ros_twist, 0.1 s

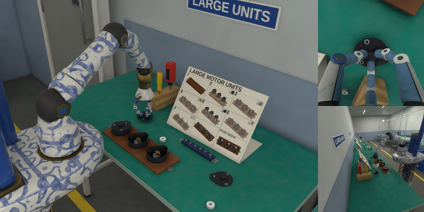R 574 140 34, -1 0 -100, 16 99 0, 18, tips 0 -17 146, 15 9 146, -14 8 146. Base. Camera -292 -869 871, 59 62 -51, 73 -69 1

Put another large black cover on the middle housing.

twist: {linear: {x: -0.050, y: -0.047, z: 0.143}, angular: {x: 0.00, y: -0.03, z: -1.24}}
gripper: {position: 0.003}
thumb: {thumb_x: 0.000, thumb_y: 0.000, thumb_z: 0.000}
index: {index_x: -0.011, index_y: -0.006, index_z: 0.002}
middle: {middle_x: 0.006, middle_y: -0.006, middle_z: -0.011}
cmd_vel: {linear: {x: 0.000, y: 0.000}, angular: {z: 0.00}}
